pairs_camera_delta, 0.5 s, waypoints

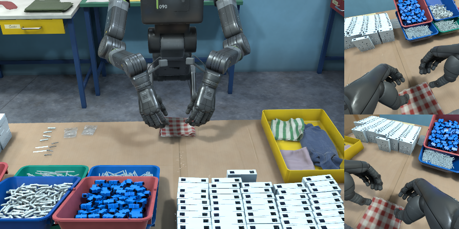R -25 13 1326, 46 58 67, 3 75 -66, 32, tips 15 23 124, 21 70 125, 4 71 125, -13 71 122, -28 73 109. L 61 6 1329, -47 60 65, -3 -74 67, 32, tips 15 -23 124, 21 -70 125, 4 -70 125, -13 -71 122, -28 -73 109. Base. Camera 808, -1 -85 -53

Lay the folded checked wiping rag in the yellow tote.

R: position x=-14 y=-11 z=+3 rotation rx=-2.9 ry=-1.2 rz=+0.1 grip=+1 thumb thumb_x=+0 thumb_y=+0 thumb_z=+0 index index_x=+0 index_y=+0 index_z=+0 middle middle_x=+0 middle_y=+0 middle_z=+0 ring ring_x=+0 ring_y=+0 ring_z=+0 little little_x=+0 little_y=+0 little_z=+0 | L: position x=-2 y=-9 z=+9 rotation rx=-3.5 ry=+1.2 rz=-1.8 grip=+6 thumb thumb_x=+0 thumb_y=+3 thumb_z=+0 index index_x=+0 index_y=-3 index_z=+0 middle middle_x=+0 middle_y=-4 middle_z=+0 ring ring_x=+0 ring_y=-3 ring_z=+0 little little_x=+0 little_y=-3 little_z=+0 | base forward=+0 left=+0 turn_left=+0.0
